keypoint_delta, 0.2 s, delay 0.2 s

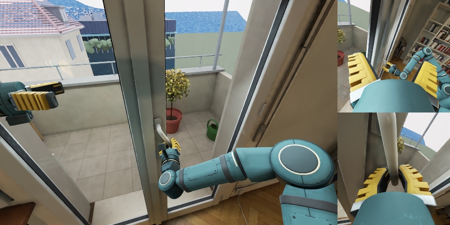R 3 483 440, -3 11 99, 86 -50 8, 18. L -267 159 311, 87 7 49, 49 -18 -85, 87. Camera 1546, 0 58 82, 100 0 0

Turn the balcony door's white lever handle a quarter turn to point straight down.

R472502492488503496487527498 L499500500503500497498501504
